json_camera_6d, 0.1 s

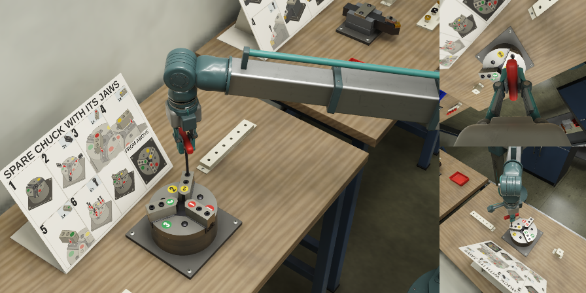R -80 -4 1616, 1 70 72, 94 -25 23, 14. Base. Camera 1390, -1 -70 -72
{"arm": {"position": [-0.080, -0.004, 1.616], "rotation": [-0.335, -0.675, 0.657, 0.942, -0.248, 0.226], "gripper": 0.014}, "base": [0.000, 0.000, 0.000]}

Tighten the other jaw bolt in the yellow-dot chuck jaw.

{"arm": {"position": [-0.080, -0.002, 1.617], "rotation": [-0.714, -0.499, 0.490, 0.700, -0.519, 0.490], "gripper": 0.000}, "base": [0.000, 0.000, 0.000]}
